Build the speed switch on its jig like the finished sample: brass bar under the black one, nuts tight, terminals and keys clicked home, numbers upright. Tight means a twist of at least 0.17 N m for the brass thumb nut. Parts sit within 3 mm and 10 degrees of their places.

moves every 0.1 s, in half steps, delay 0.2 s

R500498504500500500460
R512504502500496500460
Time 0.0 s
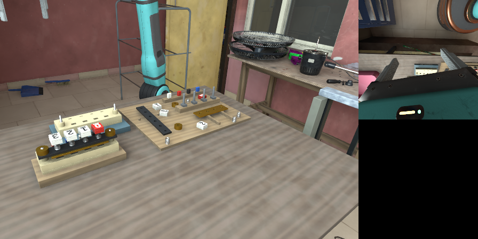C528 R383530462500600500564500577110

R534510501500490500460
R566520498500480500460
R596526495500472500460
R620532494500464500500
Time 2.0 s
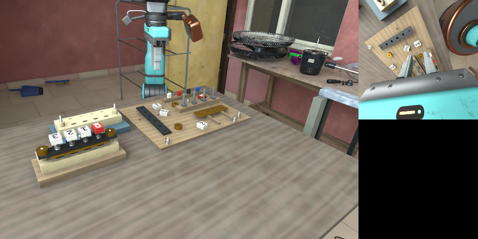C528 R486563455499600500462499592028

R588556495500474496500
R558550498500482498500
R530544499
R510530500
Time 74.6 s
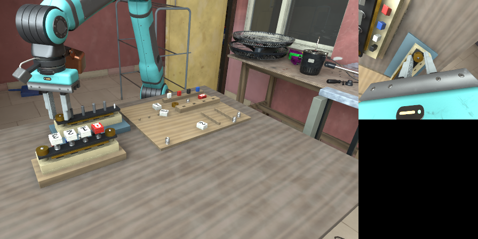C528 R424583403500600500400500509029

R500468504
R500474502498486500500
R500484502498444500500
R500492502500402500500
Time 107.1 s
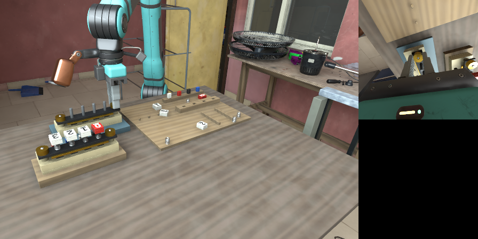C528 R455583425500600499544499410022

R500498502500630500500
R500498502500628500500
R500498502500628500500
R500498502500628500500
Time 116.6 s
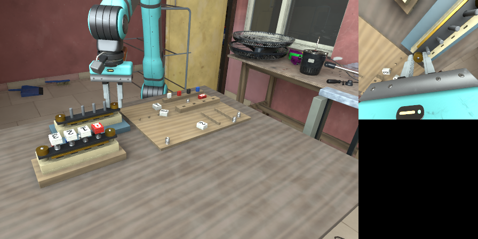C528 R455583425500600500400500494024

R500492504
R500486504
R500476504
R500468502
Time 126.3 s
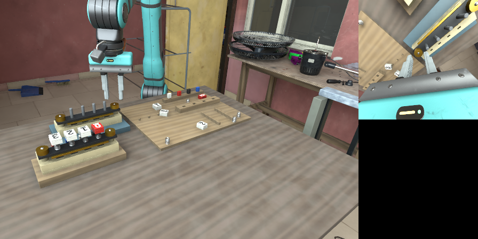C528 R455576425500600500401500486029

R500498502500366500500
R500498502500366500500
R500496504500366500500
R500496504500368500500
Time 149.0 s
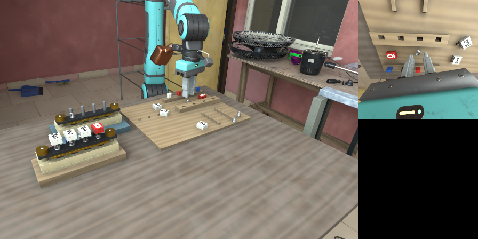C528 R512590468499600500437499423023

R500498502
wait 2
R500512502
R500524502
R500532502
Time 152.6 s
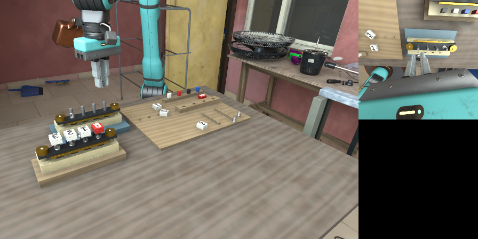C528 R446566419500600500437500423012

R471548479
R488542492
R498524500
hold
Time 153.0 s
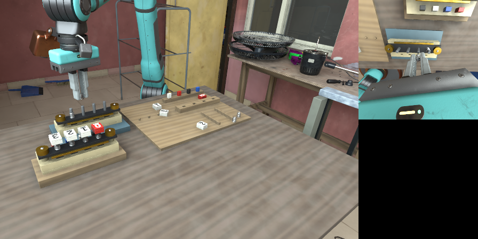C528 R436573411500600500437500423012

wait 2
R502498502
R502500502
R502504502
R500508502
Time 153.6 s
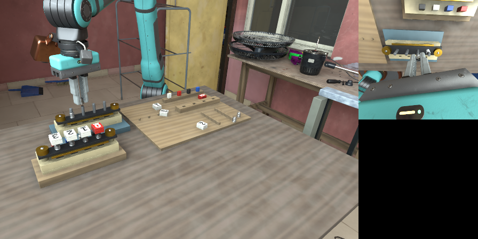C528 R436575411500600500437500423012

R500510502
R500510504
R500510504
R500512502
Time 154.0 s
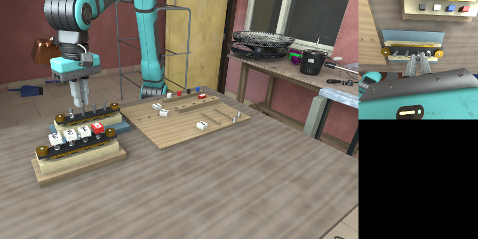C528 R437577411500600500437500423012

R500512502
R500512502
R500510504
R500510502
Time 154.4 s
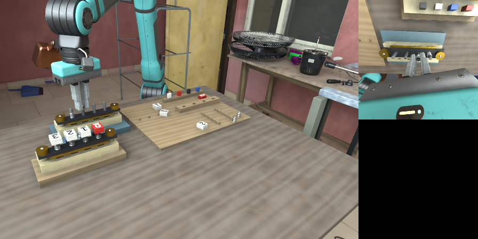C528 R437579411500600500437500423012

R500510502
R500510502
R498510502
hold
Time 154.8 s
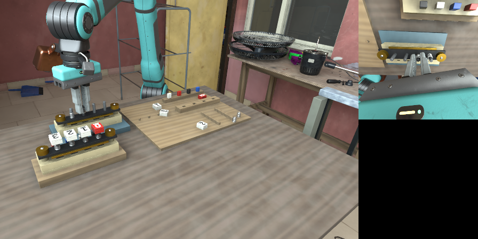C528 R437582411500600500437500423012

hold
hold
R500498502500500500510
hold
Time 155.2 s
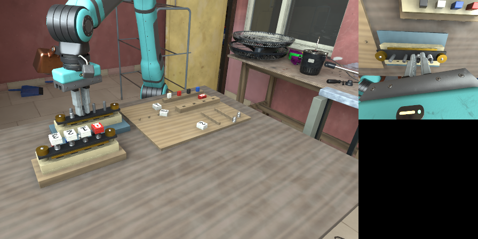C528 R437583411500600500437500423012

hold
R500482504
R500458504
R514432508
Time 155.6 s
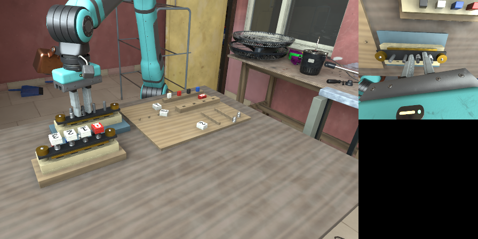C528 R437583411500600500437500423022

R538414513
R577424524
R613444535
R639474544
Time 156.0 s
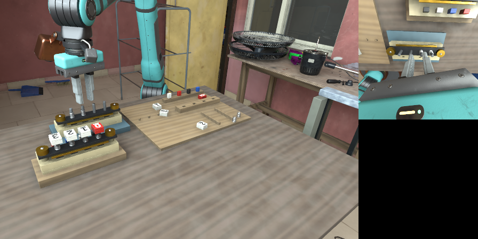C528 R440572412500600500437500423022

R649490545
R651500545
R651504545
R651510545
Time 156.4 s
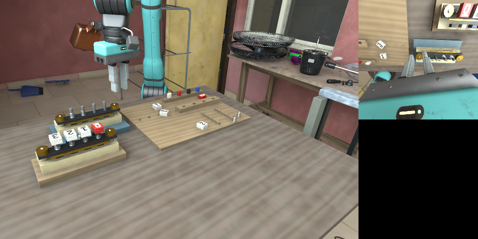C528 R465567420499600500436499423022

R649512545
R649516545
R649518545
R651522545
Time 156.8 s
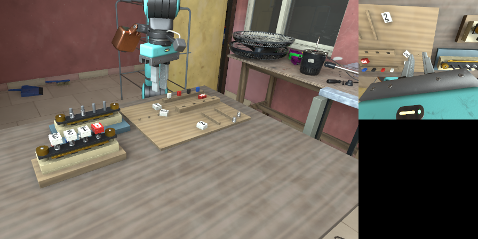C528 R492569427499600500436499423022

R651524545
R649530545
R647534545
R643538544
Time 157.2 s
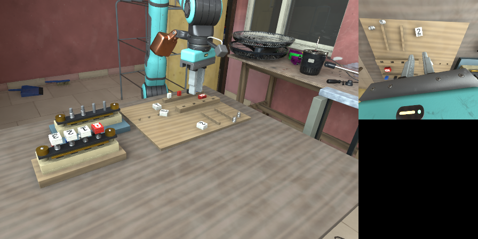C528 R519574435499600500436499423022

R635542540
R615546534
R593550527
R561548520
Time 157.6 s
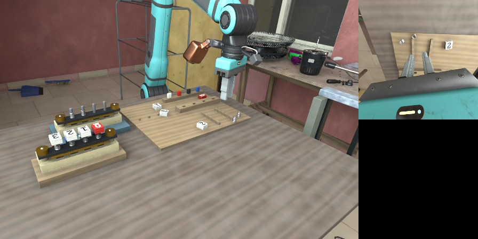C528 R544581442499600500436499423022

R532544511
R512530506
R502516504
hold
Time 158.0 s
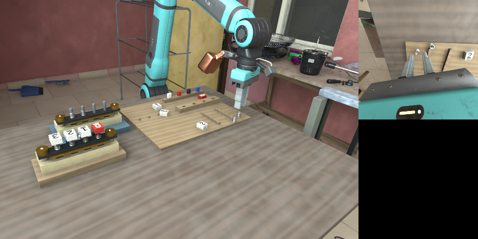C528 R554589445500600500437499423022

R500498502
hold
hold
hold
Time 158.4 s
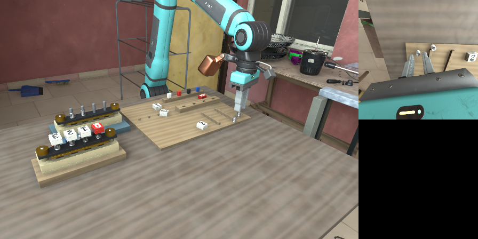C528 R554591446500600500437500423022

R498510502
R498524502
R500532502
R500526502
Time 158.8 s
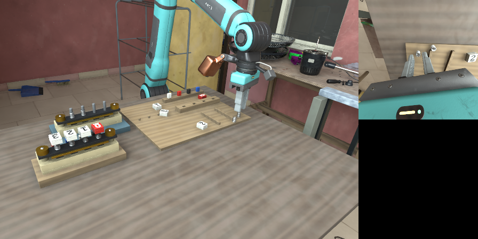C528 R554592446500600500437500423022

R500514504
hold
hold
R500498502
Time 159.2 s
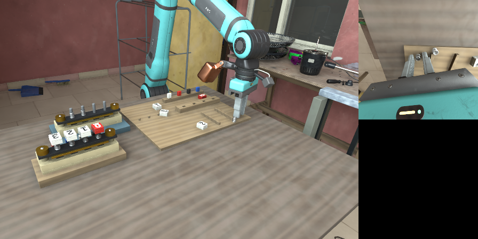C528 R554597446500600500437500423022

hold
hold
hold
R500496502500500500488
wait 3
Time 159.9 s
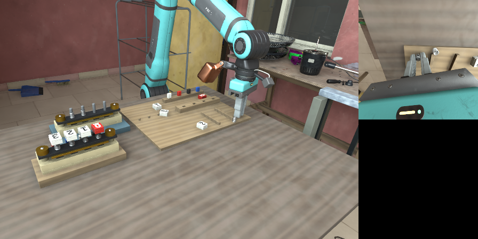C528 R554597446500600500437500423011

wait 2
R486478498500496500500
R470458495500490500500
R436440486500480500500
R405434479500470500500
R379436470500460500500
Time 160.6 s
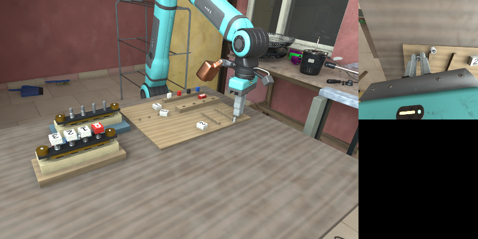C528 R552594445500600500438500421012

R365436466500454500500
R357442464498452500500
R353448465498452500500
R351454465498450502500
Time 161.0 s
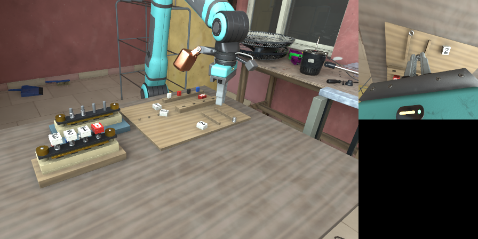C528 R533583440500600500457501410012

R349456463500450502500
R349460463500450502500
R347462463500450502500
R347466463498450502500
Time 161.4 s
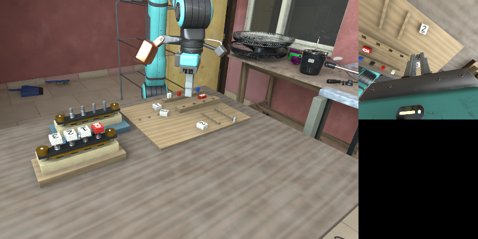C528 R507574433501600500487500401012

R347468463498448502500
R347474461498448502500
R347480463498448502500
R351490463498452502500
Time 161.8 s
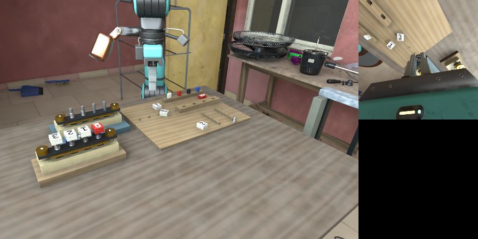C528 R480568426501600500518500402012

R361498466500454500500
R389520473500464502500
R419538480500474502500
R458546491498486502500
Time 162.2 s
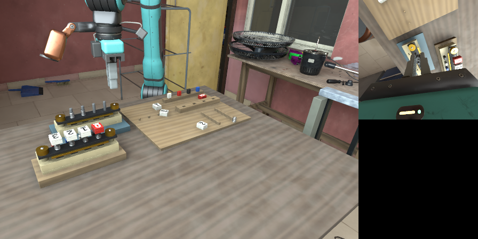C528 R453566419501600500547500412012

R482542497
R496526502
hold
R500500502500500500500
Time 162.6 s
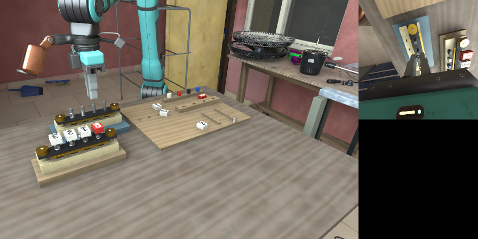C528 R443573416500600500558500419012

hold
R500498502
hold
R500500504
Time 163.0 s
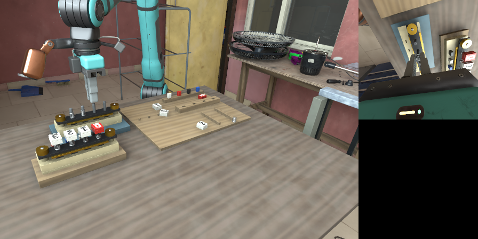C528 R443575416500600500558500419012

R502502504
R502506504
R502508504
R500510502
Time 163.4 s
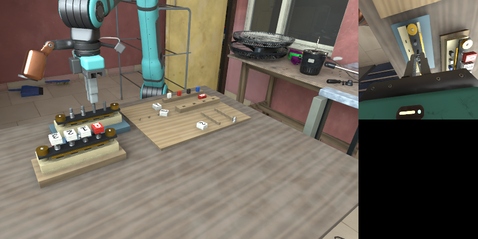C528 R443576416500600500558500419012

R500510502
R500512502
R500510502
R500510502
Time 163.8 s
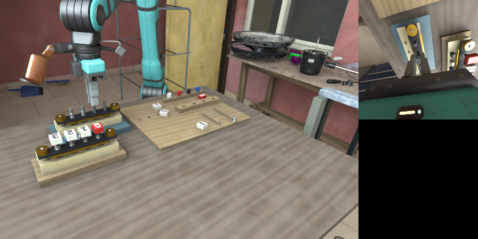C528 R443578416500600500558500419012

R500510502
R500512504
R500512504
R498512502
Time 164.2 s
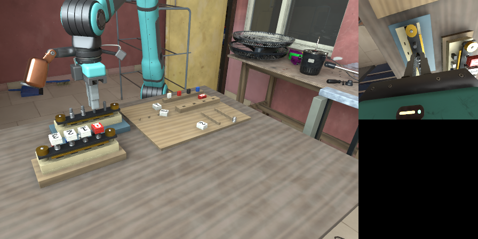C528 R443580416500600500558500419012

R498510502
R500508502
hold
R500498502
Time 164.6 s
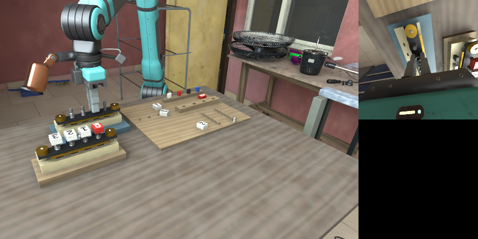C528 R443583416500600500558500419012

hold
hold
R500498502500500500511
hold
hold
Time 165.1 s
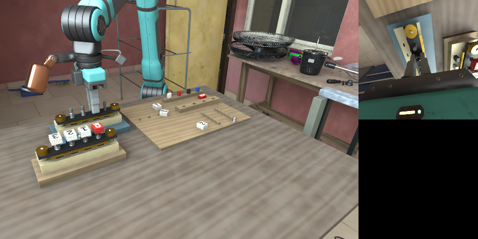C528 R443583416500600500558500419014

R500482502
R500460504
R520438507
R554428512
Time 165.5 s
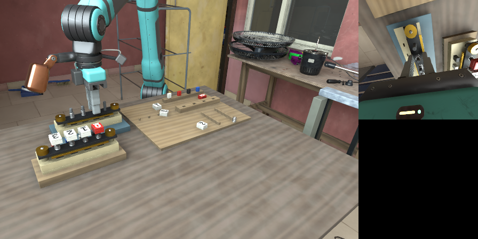C528 R443582416500600500558500419023

R597434519
R625452526
R643474530
R649488531
